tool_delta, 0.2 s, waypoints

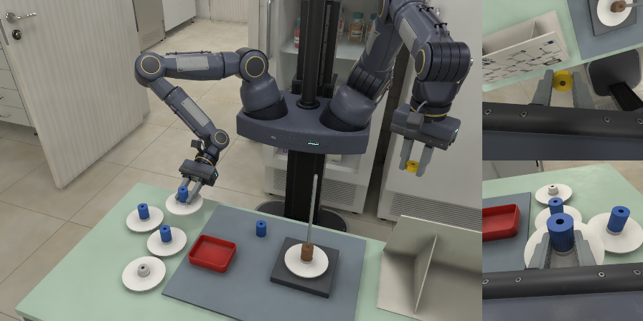R -183 747 897, -41 38 -83, -89 0 45, 29. L 346 468 654, 0 100 0, -72 0 69, 25. Base. Camera 824, -1 56 83, 100 2 0

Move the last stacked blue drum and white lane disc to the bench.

R475504509501501500471 L500499500500500500475 B500500500
